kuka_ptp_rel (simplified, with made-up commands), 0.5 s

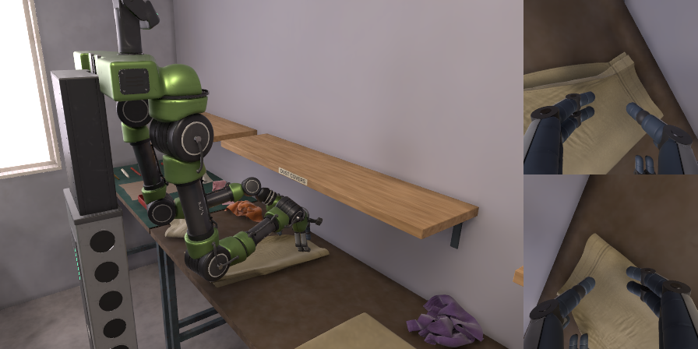R joints -14 4 100 22 -47 143, 601 -60 855, 36 7 -93, -70 -64 -32, 43, tips 0 -31 146, 12 30 147, -12 30 147. L joints -13 3 101 24 -48 141, 598 70 856, 36 -8 -93, 69 -64 32, 44, tips 0 31 146, 12 -30 147, -12 -30 147. Torso joints 628. Base. Camera -244 -1159 1607, 48 81 -33, 86 -51 0

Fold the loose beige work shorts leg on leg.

R: PTP_REL {A1 1.39, A2 12.12, A3 -15.45, A4 -4.39, A5 -4.60, A6 12.78}
L: PTP_REL {A1 1.24, A2 12.31, A3 -15.47, A4 -5.01, A5 -4.62, A6 13.33}
L: GRIP(43.9)
